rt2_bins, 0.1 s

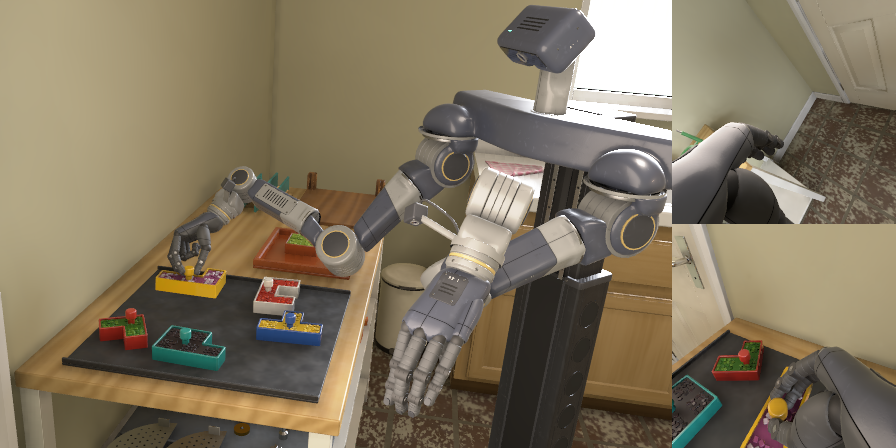R 563 -473 109, 29 53 -79, 86 -51 -3, 14, tips 13 31 124, 25 60 125, 6 61 125, -9 41 58, -19 36 59. L 583 296 280, 0 0 -100, -96 -28 0, 96, tips 15 12 123, 21 -106 124, 4 -106 125, -13 -107 122, -28 -104 102. Base. Camera 1085 788 721, -55 -76 -34, -82 56 7

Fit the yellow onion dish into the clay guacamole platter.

0 119 123 136 129 133 117 255 128 128 128 128 128 128 128 128 128 128 128 128 128 128 128 128 128 128 128 128 128 0 128 128 128 128 128 128 128 128 128 128 128 128 128 128 128 128 128 128
